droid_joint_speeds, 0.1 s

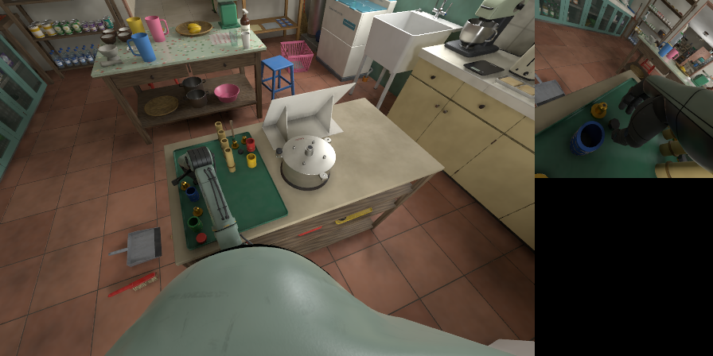R joints -15 21 99 10 -81 -13, 666 219 841, 6 4 -100, 86 51 7, 46, tips 19 24 149, 30 89 150, 8 89 150, -14 48 79. Torso joints 573. Base. Head -9 54. Camera 102 -12 1544, 58 -10 -81, -16 -99 0

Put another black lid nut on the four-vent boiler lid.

[0.01, -0.08, -0.14, 0.01, 0.22, -0.05, 0.70, 0.000, 0.000, 0.000, 0.000, -0.010, 0.000, 0.000, 0.000, 0.000, 0.000, 0.000, 0.000, 0.000, 0.000, 0.000, 0.00, 0.00, 0.00]
